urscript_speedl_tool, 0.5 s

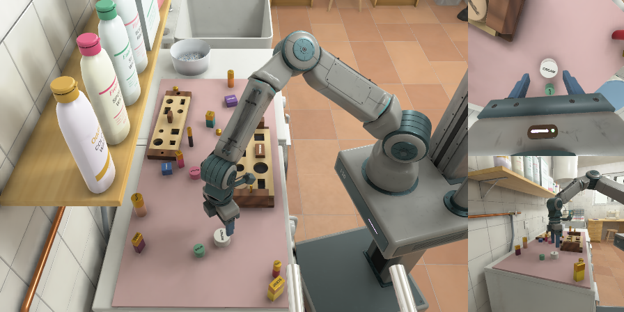R -41 939 588, 1 100 1, 55 0 -83, 68. Base. Camera 1038, -1 75 66, 100 1 0

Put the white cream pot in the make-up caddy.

speedl(in_tool([-0.008, 0.005, 0.040, 0.00, -0.01, 0.03]), a=5)
rq_move(97)
set_base([0.000, 0.000, 0.000])
